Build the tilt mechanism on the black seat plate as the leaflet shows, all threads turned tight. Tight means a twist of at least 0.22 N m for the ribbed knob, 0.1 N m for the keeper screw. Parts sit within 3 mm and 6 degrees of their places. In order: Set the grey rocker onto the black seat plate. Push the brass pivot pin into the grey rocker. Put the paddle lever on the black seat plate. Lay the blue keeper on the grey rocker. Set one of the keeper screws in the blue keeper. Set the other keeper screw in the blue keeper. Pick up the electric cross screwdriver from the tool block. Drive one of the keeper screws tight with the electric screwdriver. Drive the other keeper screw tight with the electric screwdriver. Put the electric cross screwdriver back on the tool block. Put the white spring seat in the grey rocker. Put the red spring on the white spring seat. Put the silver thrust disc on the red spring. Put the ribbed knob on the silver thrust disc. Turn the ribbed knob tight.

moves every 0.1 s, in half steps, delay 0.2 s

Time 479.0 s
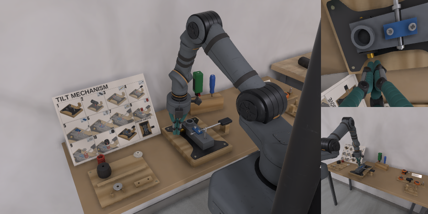C531 R508680491493599515584514448002e530555456

R500502500
hold
R497500501
hold
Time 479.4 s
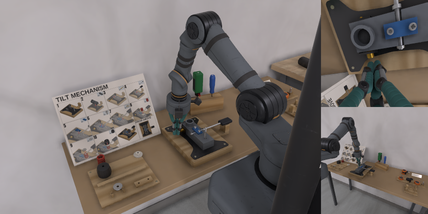C531 R508680491493599514584514448002e529555456

hold
R502500501
R506500502
R509498505
R509498505499500502500
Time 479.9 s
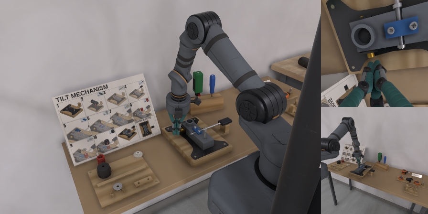C531 R508680491493599515584514448002e529555456

R509498505
R507498505
R507498505
R507498503
